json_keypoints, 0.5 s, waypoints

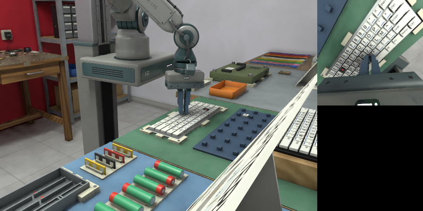R 406 -240 33, 1 0 -100, -79 -61 -1, 6. Base. Camera 712 -971 324, -45 83 -33, 88 48 1
{"arm": {"points": [405.7, -240.6, 153.2, 416.7, -232.1, 33.3, 396.0, -248.1, 33.1]}, "base": [0.0, 0.0, 0.000]}

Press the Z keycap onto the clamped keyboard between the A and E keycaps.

{"arm": {"points": [531.8, -162.0, 166.5, 540.3, -140.7, 46.6, 525.2, -182.0, 46.3]}, "base": [-0.1, 0.0, 0.000]}
